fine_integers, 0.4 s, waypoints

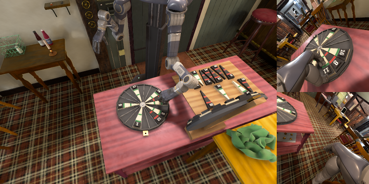R 335 -266 184, 0 0 -100, 100 0 0, 96, tips 15 -12 123, 21 106 124, 4 106 125, -13 107 122, -28 104 102. L 466 362 60, -1 -1 -100, -57 82 -1, 35, tips 15 -21 124, 23 -71 126, 7 -71 125, -10 -41 58, -22 -41 52. Base. Camera 994 475 887, -49 -31 -82, -50 86 -3
33489,-26638,18419,-22214,-22193,7,9600,1494,-1203,12307,2112,10563,12425,394,10632,12533,-1255,10667,12163,-2816,10435,10223,46645,36172,6049,9412,-29860,183,3538,1515,-2085,12421,2342,-7125,12578,653,-7120,12518,-1014,-4137,5778,-2151,-4052,5230,0,0,0

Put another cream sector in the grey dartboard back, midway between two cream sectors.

33491,-26642,18415,-22218,-22195,2,9600,1492,-1200,12307,2112,10562,12425,393,10631,12533,-1256,10666,12164,-2816,10434,10224,46627,36204,10226,9423,-29933,28,4014,1521,-1860,12419,2341,-7468,12572,646,-7407,12516,-1015,-4031,6478,-2089,-3904,5907,-8,11,-2
